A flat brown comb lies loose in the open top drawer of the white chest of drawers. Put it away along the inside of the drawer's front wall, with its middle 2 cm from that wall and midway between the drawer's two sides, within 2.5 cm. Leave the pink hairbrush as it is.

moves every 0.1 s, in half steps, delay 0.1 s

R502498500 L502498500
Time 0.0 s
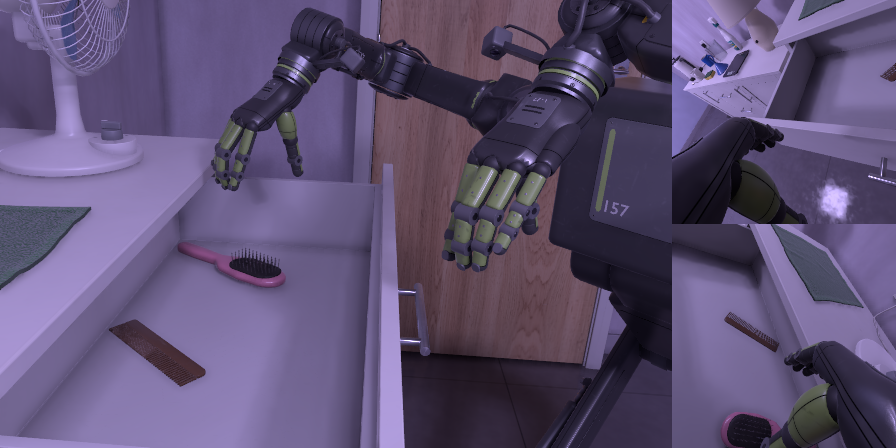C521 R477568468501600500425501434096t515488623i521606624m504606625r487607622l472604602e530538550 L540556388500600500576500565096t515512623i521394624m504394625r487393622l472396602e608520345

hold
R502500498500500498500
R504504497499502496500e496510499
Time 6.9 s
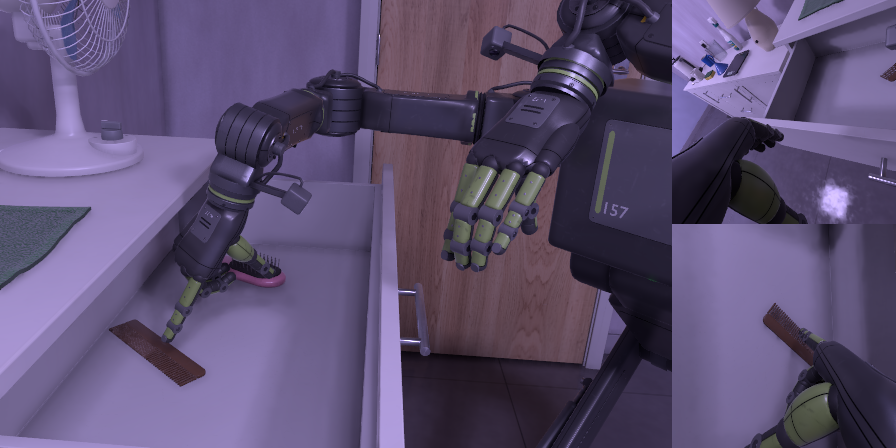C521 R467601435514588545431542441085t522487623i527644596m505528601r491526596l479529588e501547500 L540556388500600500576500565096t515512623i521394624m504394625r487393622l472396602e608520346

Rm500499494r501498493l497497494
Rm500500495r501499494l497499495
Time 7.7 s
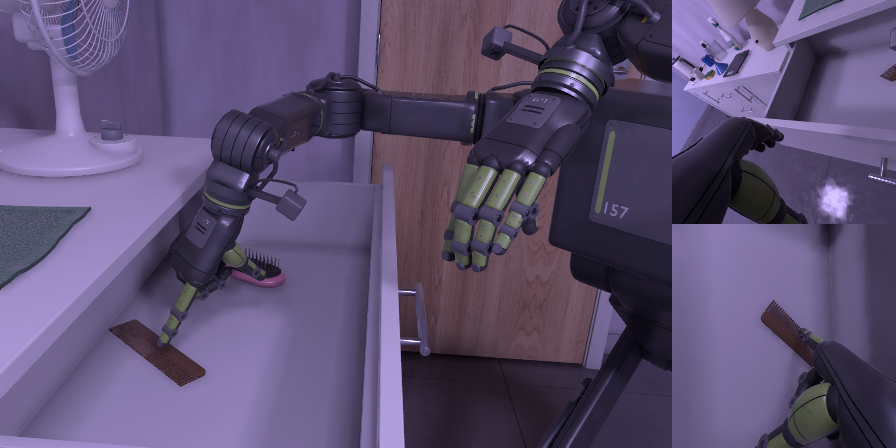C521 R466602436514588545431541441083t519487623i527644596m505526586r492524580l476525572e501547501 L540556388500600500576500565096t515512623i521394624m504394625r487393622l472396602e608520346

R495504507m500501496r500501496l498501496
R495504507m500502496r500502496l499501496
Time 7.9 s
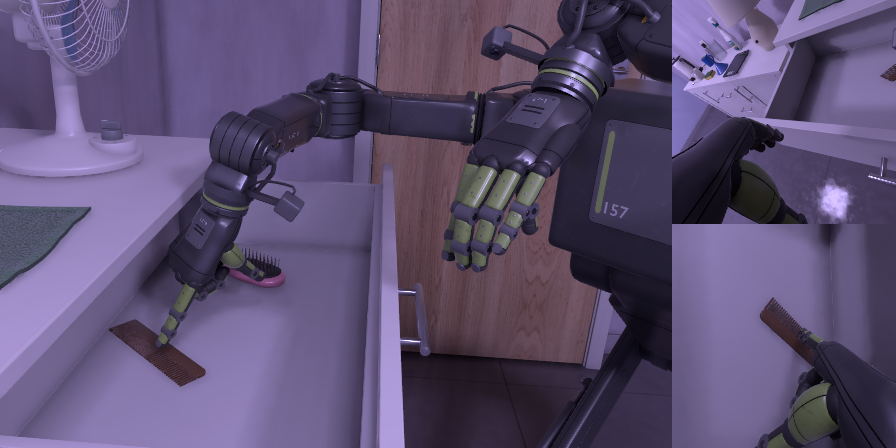C521 R466603436514588545431542441083t519487623i527644596m505527584r492524578l476526570e501547501 L540556388500600500576500565096t515512623i521394624m504394625r487393622l472396602e608520346

R499506504m500502496r500502496l499502496
R500508502m500502496r500502496l499502497
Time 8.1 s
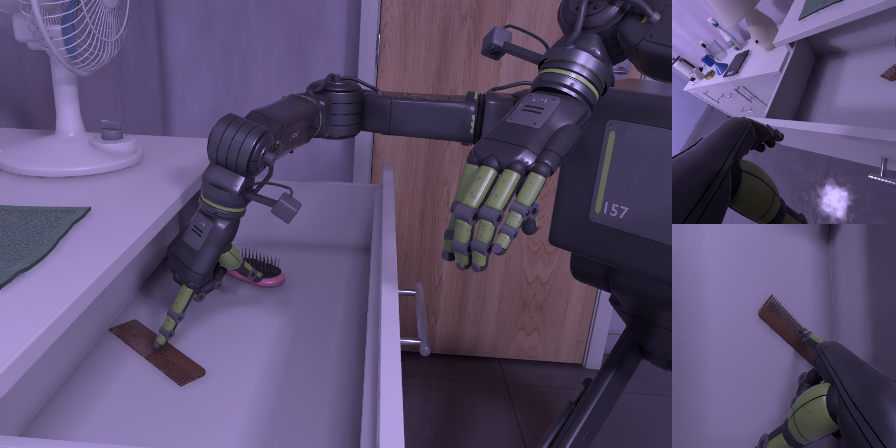C521 R465604437514588545431542441084t519487623i527644596m505528581r492526574l475527566e501548502 L540556388500600500576500565096t515512623i521394624m504394625r487393622l472396602e608520346

R502508500m500502495r500502496l499502497
R502508500m500502496r499502496l499502497
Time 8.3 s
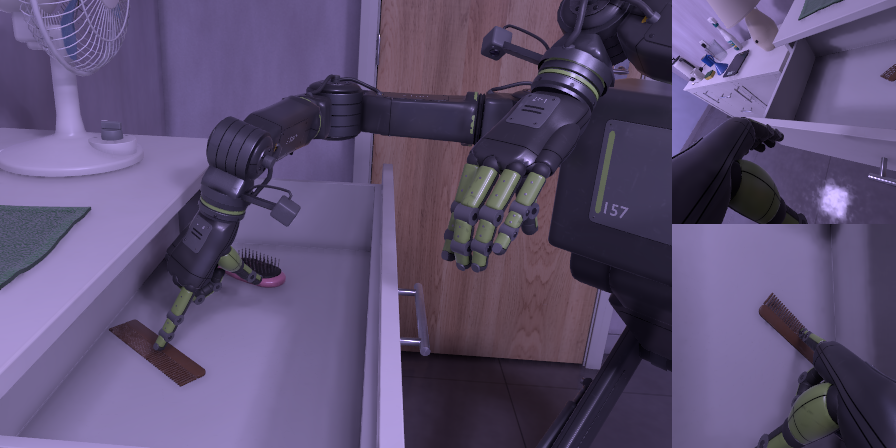C521 R464605437514588545431542441085t519487623i527644596m505529578r492527572l475528564e501548502 L540556388500600500576500565096t515512623i521394624m504394625r487393622l472396602e608520346

R502508500m500502496r499502496l499502497
R502510500m500502496r500502496l499502497
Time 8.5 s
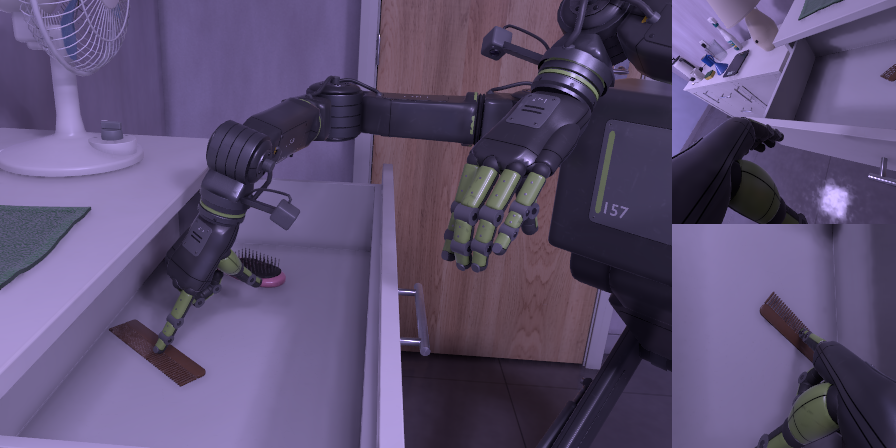C521 R464606437514588545431541441086t519487623i527644596m505531575r491528569l474529562e501549502 L540556388500600500576500565096t515512623i521394624m504394625r487393622l472396602e608520346

R502498500m500502496r500503496l499503497
R502494502i501500500m500503496r500503496l499503497
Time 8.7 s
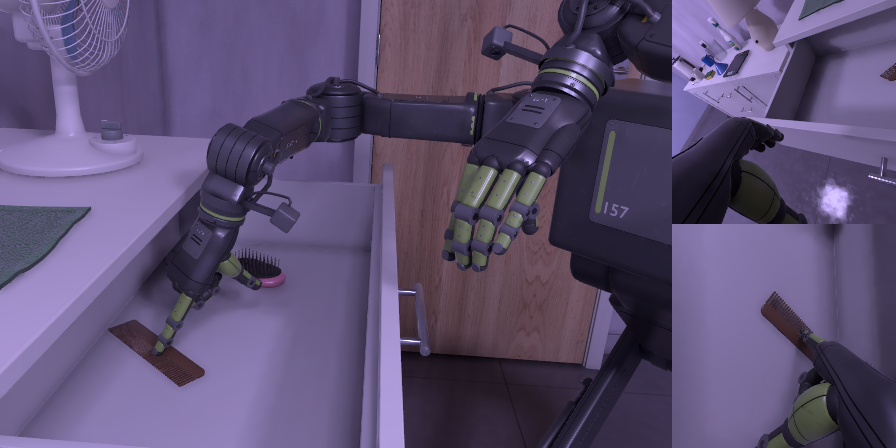C521 R464607437514588545431541440086t519487623i526645595m505532573r491529567l474530560e501549502 L540556388500600500576500565096t515512623i521394624m504394625r487393622l472396602e608520346

Rm500503497r500503497l499503497
Rm500503497r500503497l500503497
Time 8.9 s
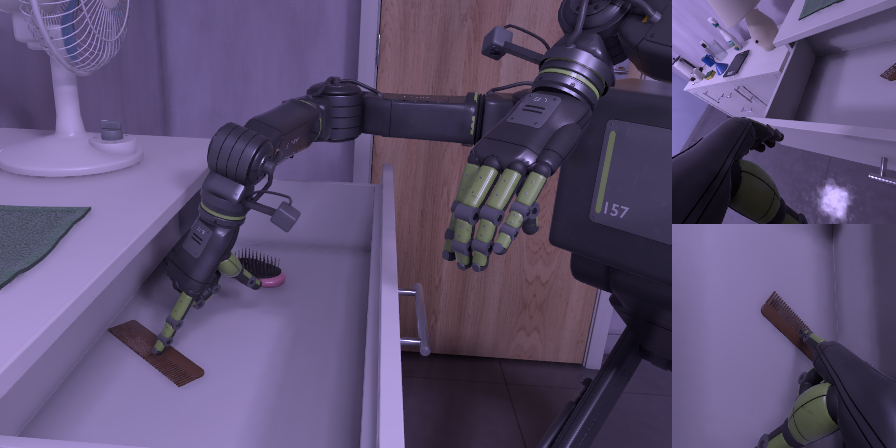C521 R464606437514588545431541440087t519487623i526645595m505533570r491532565l473532558e501549502 L540556388500600500576500565096t515512623i521394624m504394625r487393622l472396602e608520346

Rm500503497r499503497l500503498
Rm500503497r499503497
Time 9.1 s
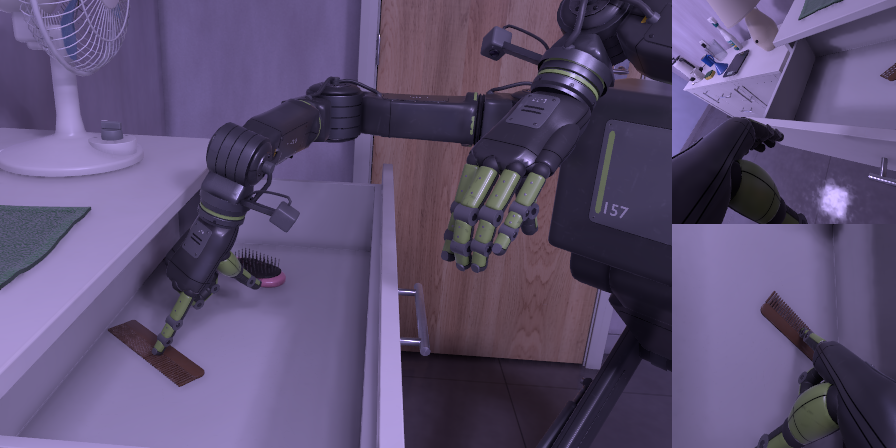C521 R464606437514588545431541441089t519487623i527645595m505537567r491534562l473535555e501549502 L540556388500600500576500565096t515512623i521394624m504394625r487393622l472396602e608520346

Rm500503497r499503497
R508502499m500503498r500502498
R515508495
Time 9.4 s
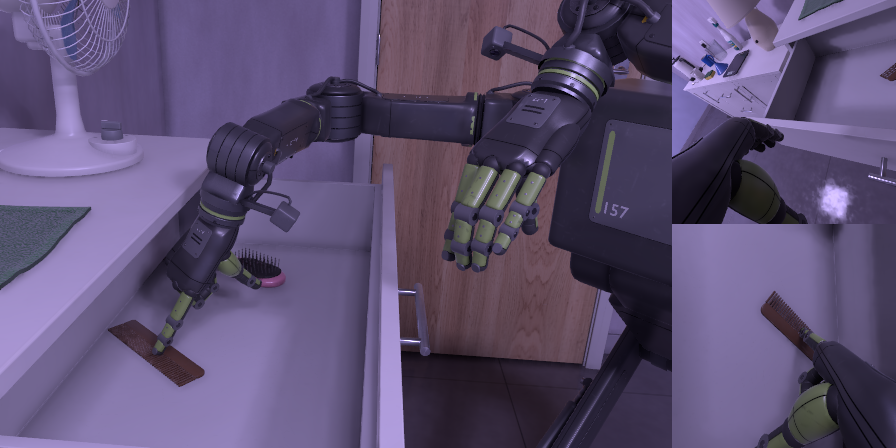C521 R464606437514588545431541441090t519487623i527645595m505539565r490537559l473536555e501549502 L540556388500600500576500565096t515512623i521394624m504394625r487393622l472396602e608520346

R525510490
R538506483499500496500
